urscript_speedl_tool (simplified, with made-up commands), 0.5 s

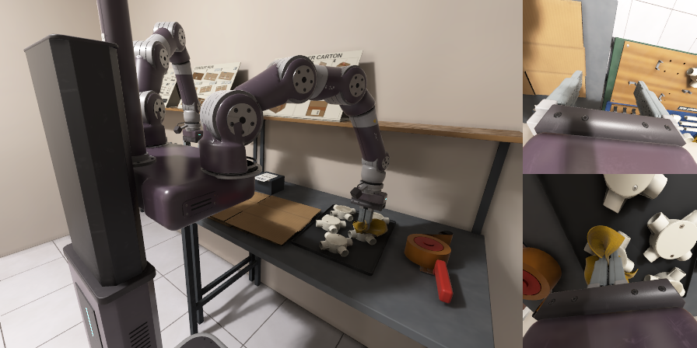R 350 403 726, -3 100 -4, -77 0 64, 7. L -297 269 1085, 0 100 0, -77 0 64, 94. Base. Camera 456, 1 30 95, 100 -2 0

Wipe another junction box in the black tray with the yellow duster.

right: speedl(in_tool([-0.068, -0.039, -0.003, 0.00, 0.00, 0.00]), a=5)
right: rq_move(239)
left: speedl(in_tool([0.000, -0.001, 0.000, 0.00, 0.00, 0.00]), a=5)
left: rq_move(0)
set_base([0.000, 0.000, 0.000])
